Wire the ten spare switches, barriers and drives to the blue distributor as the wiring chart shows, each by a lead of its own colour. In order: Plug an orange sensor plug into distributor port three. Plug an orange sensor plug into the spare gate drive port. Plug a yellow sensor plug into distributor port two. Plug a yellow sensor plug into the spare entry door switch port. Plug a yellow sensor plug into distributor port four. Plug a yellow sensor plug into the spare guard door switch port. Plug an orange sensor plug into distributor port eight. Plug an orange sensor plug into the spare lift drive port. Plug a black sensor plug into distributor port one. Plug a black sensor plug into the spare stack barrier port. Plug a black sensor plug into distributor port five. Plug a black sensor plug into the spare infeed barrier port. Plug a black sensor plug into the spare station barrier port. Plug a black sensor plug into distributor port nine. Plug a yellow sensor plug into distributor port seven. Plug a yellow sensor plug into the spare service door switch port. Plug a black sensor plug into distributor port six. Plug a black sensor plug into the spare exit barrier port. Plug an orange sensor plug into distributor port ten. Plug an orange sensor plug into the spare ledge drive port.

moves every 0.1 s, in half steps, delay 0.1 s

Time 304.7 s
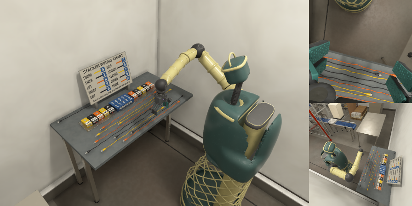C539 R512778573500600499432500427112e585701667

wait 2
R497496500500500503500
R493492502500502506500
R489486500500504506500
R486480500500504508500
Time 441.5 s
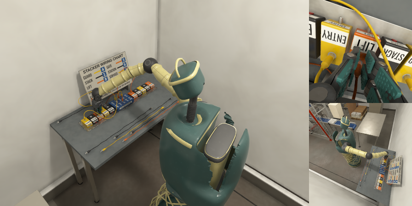C539 R379822616485598514433500426013e493708616

R500498500
hold
R500494497
R501480499
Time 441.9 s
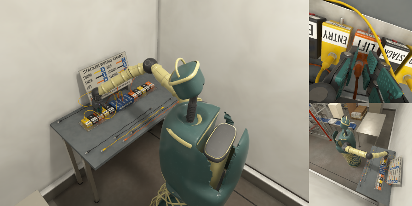C539 R379822616486598513433500426021e493708616

R503460497
R507430496e521460504
R517410497501496496539e528450505
R550416508507486481500e531448505
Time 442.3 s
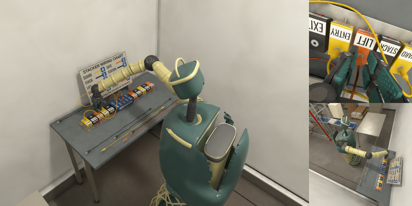C539 R381811616486598513433501425021e495702617

R585434520510474466500e533448503
R604456530511468456500e528456502
R609472534511466453500e523464499
R610482535513464452500e520470499
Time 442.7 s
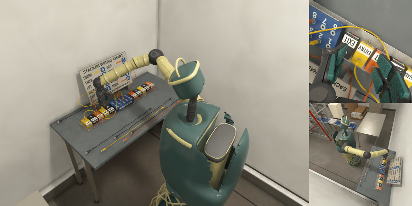C539 R399798621507598521453522415060e502691618

R611482534516464451500e515468495
R611480534516464451500e517464494
R611480534513464452500e517466494
R611484534511464450500e517470494
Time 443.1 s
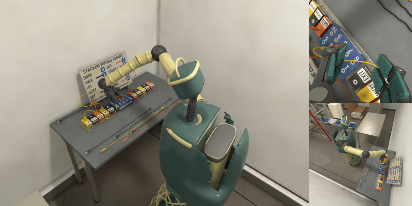C539 R424794628531588537489542410060e508683618

R611494534511464450500e515476495
R610506535507466449500e511484497
R610518535504468449500e507494501
R611536534500468448500e502506504
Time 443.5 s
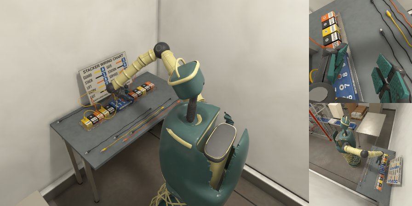C539 R448794636548570553529544415060e512678617

R610550532496470446500e493520507
R607564532494474445500e486534512
R601572530491476448500e481544512
R591570526490478452500e479546511
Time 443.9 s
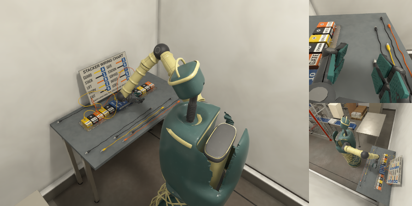C539 R471805644559551563561524424060e512681619

R578560522492482459500e479544508
R557544515495488470500e483534506
R536528509495492482500
R519514504497496489500
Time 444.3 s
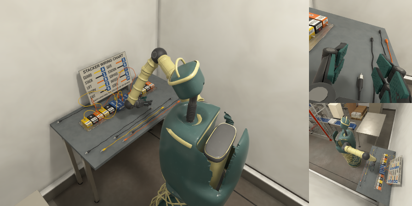C539 R486817649563538568573502432060e508690621

R506504500498498496500
hold
hold
R503512494500500500462
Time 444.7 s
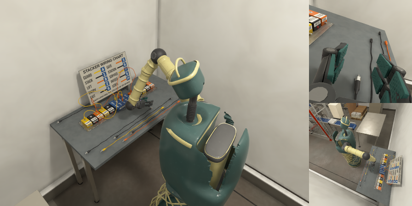C539 R488818649563537568574499433060e507691621

R505526491
R510540487e489532506
R511548486e490536507
R510544490e487536505
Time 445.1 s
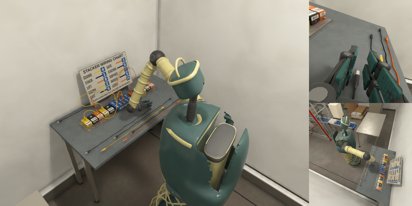C539 R489825647563537568574498433022e506695622

R505536494
R503528494
R500522497
R500512500
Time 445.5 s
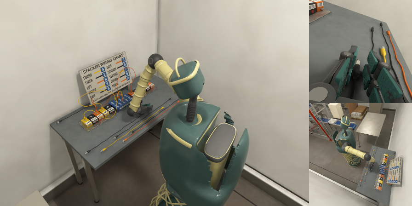C539 R490833645563537568574499433022e502702622

hold
hold
R503502500500500500478
hold
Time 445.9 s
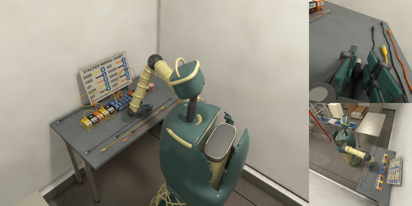C539 R490833646563537569574499433022e502703622

hold
R501502499
hold
hold
R496488493
